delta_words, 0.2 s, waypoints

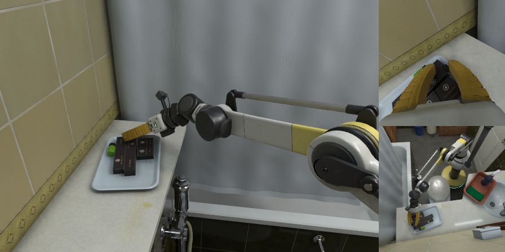R -194 506 837, -81 52 28, 44 20 88, 36. Camera 540, 0 49 87, 100 -1 0

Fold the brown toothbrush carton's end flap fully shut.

R right 1 down 4 near 9 tipaway 0 close 1
